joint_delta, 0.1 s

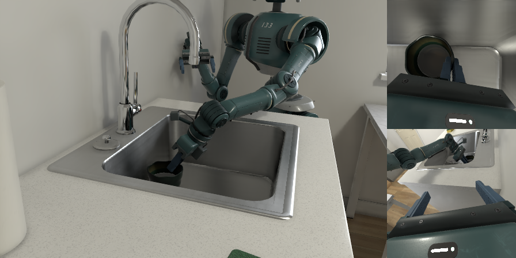R joints 18 -3 -13 129 52 -92 158, 404 18 276, 31 87 -38, 93 -37 -6, 110. L joints 59 30 -31 31 -109 68 -75, 663 370 63, 39 -38 -84, -81 -58 -11, 6. Torso joints 367. Camera 1041 1193 505, -44 -83 -34, -89 46 4

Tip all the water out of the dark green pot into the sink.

L503525500540505527521494
